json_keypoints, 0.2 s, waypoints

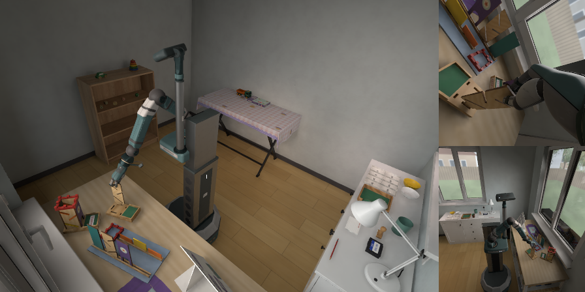R 72 579 211, 28 18 -94, -35 93 7, 1, tips 15 37 124, 22 52 126, 4 54 125. Base. Camera -1033 1051 1284, 49 -66 -56, -77 -64 8
{"arm": {"points": [38.2, 557.7, 324.3, 75.8, 569.3, 210.4, 68.3, 589.1, 211.9], "thumb": [15.2, 36.7, 124.3], "index": [21.8, 51.9, 125.8], "middle": [3.6, 54.1, 124.6]}, "base": [0.0, 0.0, 0.000]}

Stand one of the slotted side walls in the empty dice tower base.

{"arm": {"points": [36.3, 554.2, 321.1, 73.6, 566.4, 207.2, 66.5, 585.0, 208.7], "thumb": [17.3, 53.1, 118.5], "index": [20.1, 39.8, 120.8], "middle": [3.9, 50.4, 122.8]}}
